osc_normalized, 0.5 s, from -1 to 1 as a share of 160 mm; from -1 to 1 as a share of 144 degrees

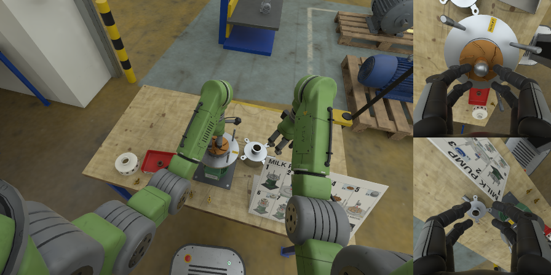R 498 -229 1065, 0 0 -100, -56 83 0, 36, tips 18 -26 147, 18 26 147, -18 26 147, -18 -26 146. L 534 18 1003, 0 0 -100, -100 -8 0, 36, tips 18 26 146, 18 -26 146, -18 -26 146, -18 26 146. Base. Head 6 56. Camera 105 6 1658, 56 5 -83, 10 -100 0

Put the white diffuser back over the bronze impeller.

[0.000, 0.000, 0.000, 0.000, 0.000, 0.000, 0.42, 0.000, 0.000, 0.000, 0.000, 0.000, 0.000, 0.000, 0.000, 0.000, 0.000, 0.000, 0.000, -0.015, 0.000, 0.003, 0.000, -0.001, 0.057, 0.43, 0.000, 0.000, 0.000, 0.000, 0.000, 0.000, 0.000, 0.000, 0.000, 0.000, 0.000, 0.000, 0.000, 0.000, 0.000, 0.000, 0.000]
